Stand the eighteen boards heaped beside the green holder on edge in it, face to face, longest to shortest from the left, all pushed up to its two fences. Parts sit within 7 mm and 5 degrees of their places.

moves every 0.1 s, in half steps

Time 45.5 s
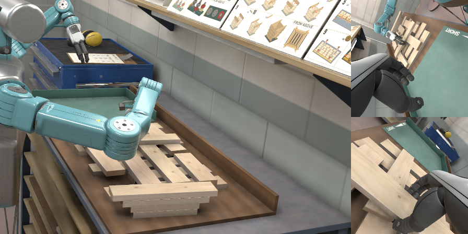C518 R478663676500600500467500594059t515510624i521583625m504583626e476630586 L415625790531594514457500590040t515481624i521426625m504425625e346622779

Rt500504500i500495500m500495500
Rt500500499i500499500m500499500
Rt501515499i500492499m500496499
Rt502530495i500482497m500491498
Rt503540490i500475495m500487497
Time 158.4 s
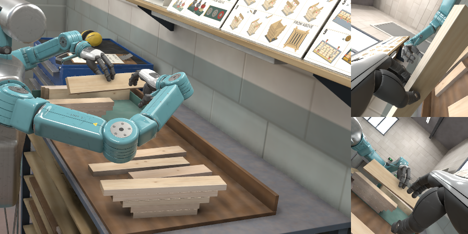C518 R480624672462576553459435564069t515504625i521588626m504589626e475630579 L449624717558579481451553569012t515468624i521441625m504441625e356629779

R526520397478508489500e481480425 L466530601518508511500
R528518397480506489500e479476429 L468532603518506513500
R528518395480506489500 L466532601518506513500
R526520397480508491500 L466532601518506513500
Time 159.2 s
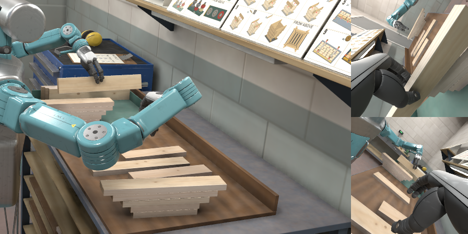C518 R492633627481593531461463584068t515505625i521588626m504588626e464624552 L435638760544590497453526584012t515468624i521441625m504441625e339625778

R526520397480508489500 L466532603520506513500
R526518397480508489500 L466534601520506513500
R528520399480508491500 L468536601520506513500
R528520399480508491500 L470538595518506513500
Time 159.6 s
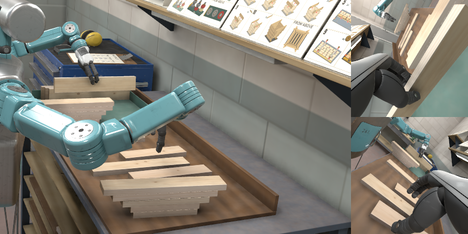C518 R498637605489598519464478591068t515505625i521588626m504588626e458621544 L427645782537593507455511589012t515468624i521441625m504441625e340625779

R528520397478508489500 L473542583516504511500
R526518399478508489500 L478550561514504509500
R526518403480508489500 L487556536510502506500
R523516419484506491500 L495544516
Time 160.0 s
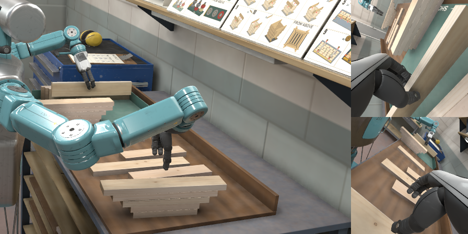C518 R504642582497600506469494595068t515505625i521588626m504588626e454620540 L423655796532594514458501591012t515468624i521441625m504441625e342627779

R516510445488504494500 L498520504
R509506470 L500504500
R502502488
R500500498498500500500
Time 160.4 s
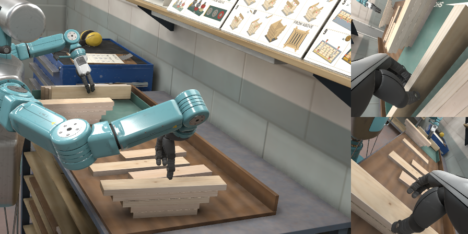C518 R506643574500600501470499595068t515505625i521588626m504588626e453619539 L423658796531594515457500591012t515468624i521441625m504441625e342627779

hold
hold
R512510504 L500506502
R524520507 L502512504
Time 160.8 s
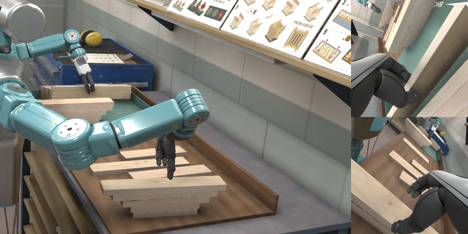C518 R507644574500600500470500595068t515505625i521588626m504588626e454619540 L423658796531594515457500591012t515468624i521441625m504441625e342627779

R536536511e523504523 L504520508498502498500
R540548513500502500500 L506524510498502496500
R530542511 L508518508
R514530505 L510510506
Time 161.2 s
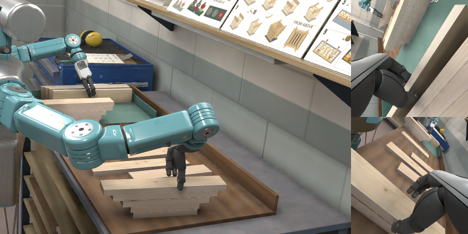C518 R514652577500600500471500596068t515505625i521588626m504588626e458621545 L424663798533593513458502591012t515468624i521441625m504441625e343629779

R504514500 L510504504
L508502504
R500500500
hold
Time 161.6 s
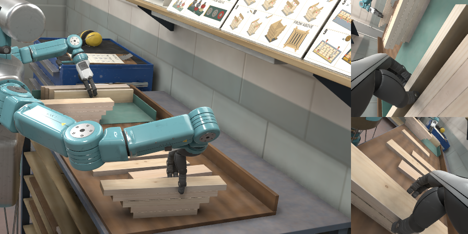C518 R515654577500600500471500596068t515505625i521588626m504588626e459622545 L425663799533594513458502591012t515468624i521441625m504441625e345630779

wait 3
R502500500
hold
hold
Rt500502500i500498500m500497500 L504498502t500488497i500508498
R502502502t500505500i500496500m500495500 L504496502502500500500t500496499i500503499m500502499
Ri500496500 L504494500510496504500t500501500i500499500m500499500
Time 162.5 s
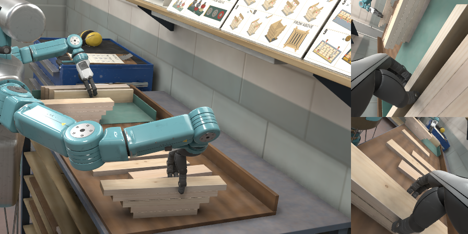C518 R515654577500600500471500596064t515507625i521587626m504586626e459622545 L425663799533594514458501591013t516469624i522441625m504441625e345630779

R500502500t500504500i500496500m500495500 L504494496520490509500m500498500
Rt500504500i500495500m500494500 L504494492528488511500t499501500i500498500m500498500
Rt500504500 L502494490531488515500t499502500i500498500m500498500
Rt500499500i500495500m500499499 L504492490533486515500t500505500i500493500m500494500
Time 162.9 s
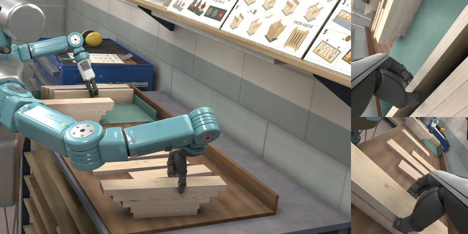C518 R515654577500600500471500596056t515510625i521581626m504581626e459622545 L426662798523591533452481586017t516471625i521439625m504438625e343628779

Rt499500500i500499500m500499499 L504492490533486515500t500512500i500488500m500488500
Rt500515499i500491499m500494499 L504494490531486515500t500515500i500484500m500484500e512490502
Rt502531495i500483497m500489498 L504494490531486517500t500517500i500482500m500482500
Rt503541489i499475494m500486496 L504496492531486517500t500511500
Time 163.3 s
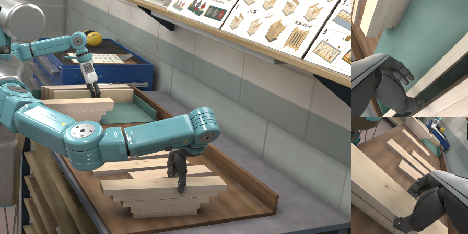C518 R515654577500600500471500596053t515512625i521579625m504580625e459622545 L426660797508582556448456573049t515486625i521422626m504422625e345626779

Rm501486496 L502502494533486515500
R500496500t503540489i499474494m501484496 L500508498533486515500
R500492500 L498512502531488515500
R500476500 L498514502524490513500
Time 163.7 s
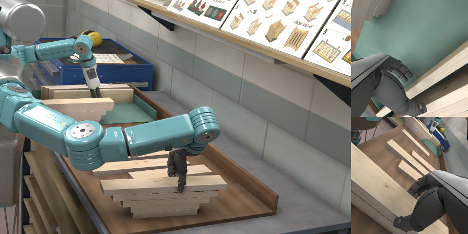C518 R515654577500600500471500596051t515513625i521579625m504580625e459622545 L425660798493567574448434554061t515491625i521415625m504415625e351628779

R498458504 L496512504516494509500
R493438520504498502500 L496508506508496504500
R485428539506496502500 L494506510
R476446565510496504500 L493504518500500502500
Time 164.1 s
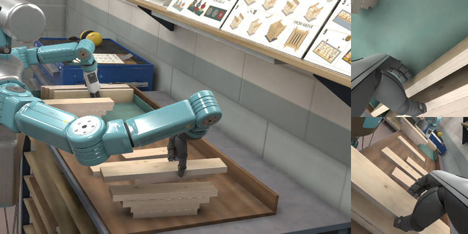C518 R514642581499600502470498595051t515513625i521579625m504580625e461619547 L424662799487560579449428547061t515491625i521415625m504415625e352629779

R467470585512494508500 L493502526
R462486595514494509500e504508504 L495500528
R462490597516494509500e500506502 L495500526
R467494579514496509500 L495500522
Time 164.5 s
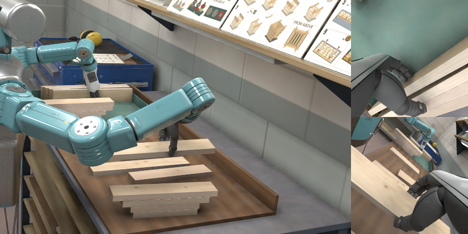C518 R506637601494599511466487593051t515513625i521579625m504580625e461620548 L423662804487560579449428547062t515491625i521415625m504415625e351628779

R478496557510496506500 L497500518
R489498530 L500500510
R496498510 L500500504
hold
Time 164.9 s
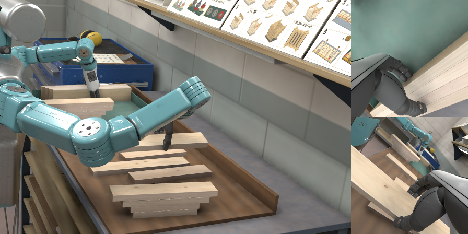C518 R503637608491598515465483592051t515513625i521579625m504580625e462621549 L423662807487561579449428547062t515491625i521415625m504414625e351628779

hold
hold
R495498514502500502500 L499484482496500496500t500494500m500500501
R489496534506498502500 L495466462492500494500m500500501
